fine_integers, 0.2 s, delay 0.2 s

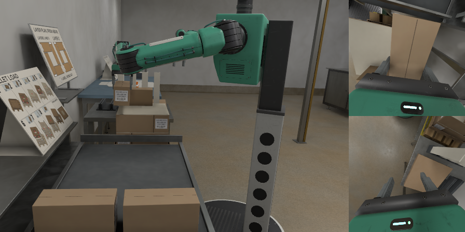R 550 -484 1112, 2 0 -100, 53 85 1, 75. L 654 102 1017, 1 0 -100, 87 49 1, 80. Base. Camera -154 1406 1267, 34 -90 -26, -93 -37 4
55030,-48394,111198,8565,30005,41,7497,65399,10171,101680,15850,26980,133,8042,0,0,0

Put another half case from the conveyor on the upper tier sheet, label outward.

54990,-48349,111234,8561,30001,42,7497,66015,8854,102128,16245,26703,91,6641,3,3,2
